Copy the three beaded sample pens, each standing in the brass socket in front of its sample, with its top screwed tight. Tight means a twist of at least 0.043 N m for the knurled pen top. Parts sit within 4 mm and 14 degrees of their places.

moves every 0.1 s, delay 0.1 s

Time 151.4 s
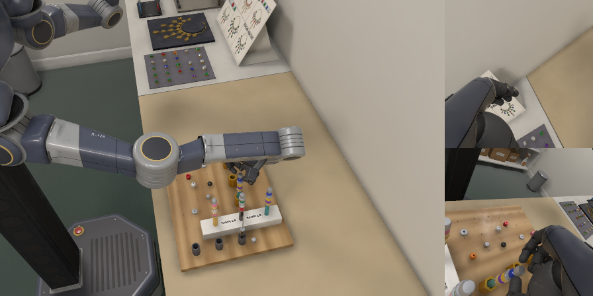C548 R510705407495600500424497565011t518528607i518565608m507543574r490540566l478539559e464644371 L462639536500600500403500477096t515512623i521394624m504394625r487393622l472396602e399653544

Rt500505500i500495500
Ri501495500
Ri501495500
Rt500497499i500499499
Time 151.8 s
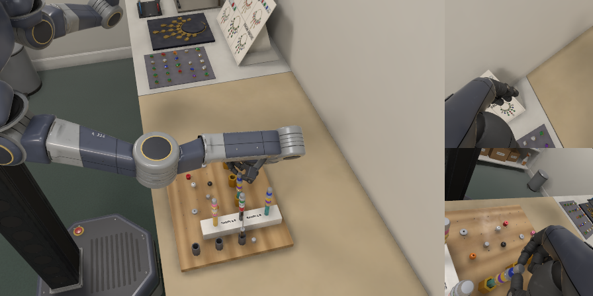C548 R510705407495600499424497565003t517533607i518560608m507543574r490540566l478539559e464644371 L462639536500600500403500477096t515512623i521394624m504394625r487393622l472396602e399653544

Rt500500498i500498498m500500499r500500499l500500499
Rt500504497i500497497m500500497r500500497l501500497
R498500499500504499500i501495498
R498500499500516499500t501505498i501494498m500500497r500500497
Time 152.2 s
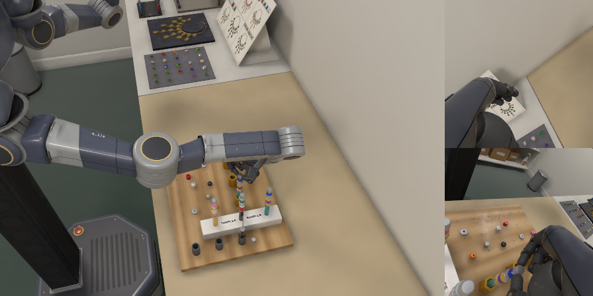C548 R510705407496600499425497566003t517533606i518558607m507543573r490540564l479539558e463645369 L462639536500600500403500477096t515512623i521394624m504394625r487393622l472396602e399653544

R498500498500529500500t501505498m500500497r500500497l501501497e488507455
R499500497500540500500m500500497
R499500497501547500500t500503499i501495498m500500497r500500497e473512442
R499500498501551499500m500500497l500500498
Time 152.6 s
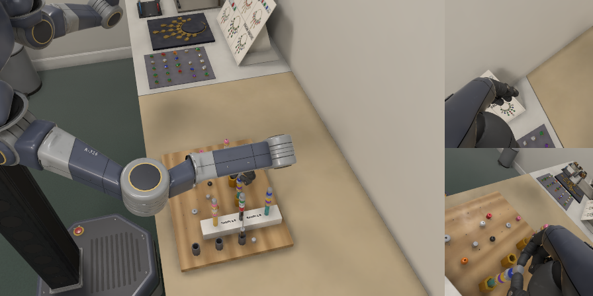C548 R510705407496600500456499590002t518533606i518558607m507543569r491540561l479540555e459647352 L462639536500600500403500477096t515512623i521394624m504394625r487393622l472396602e399653544

R498500499501551499500e469505454
R499500499501547499500m500501498r499501499l500501499e475492464
R499500500501543499500e487469475
R499500500501536500500e498449487
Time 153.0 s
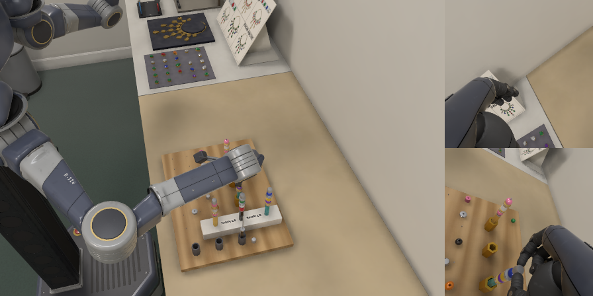C548 R510705406499600503537498593003t517533606i519558608m507544566r490540559l479540553e445643328 L461639536500600500403500477096t515512623i521394624m504394625r487393622l472396602e399653544

R498501499501528500500
R498501498500523500500e504463504
R499501499500521500500r500501499
R499501499500521500500e510461518
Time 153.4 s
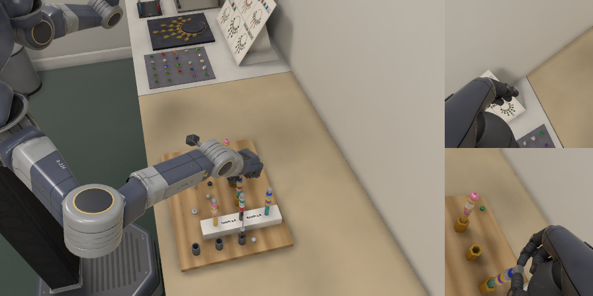C548 R510705406500600504569497572003t517533606i519558608m507544566r490541559l479541553e446628328 L462639536500600500403500477096t515512623i521394624m504394625r487393622l472396602e399653544

R498501499500521500500t501504498m500500499l500500499
R498501500500522500500
R499501500500523500500t501505498i501494497m500500498r500501499l500501499
R500501499499523500500e507511506
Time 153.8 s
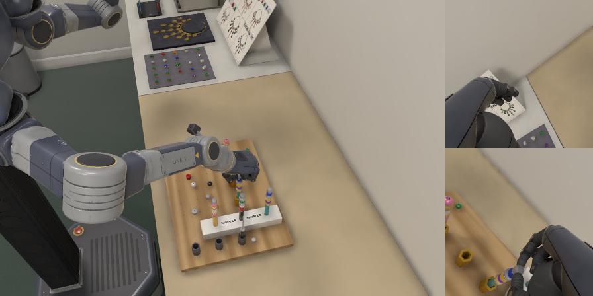C548 R510705406501600504591497542003t518533606i519558608m507544565r490541558l478541552e449617334 L462639536500600500403500477096t515512623i521394624m504394625r487393622l472396602e399653544

R500501499499524500500
R499501499500534499500m500501499r500501499l500500499e514514517
R499501499500546499500
R499501500499552500500e524515538
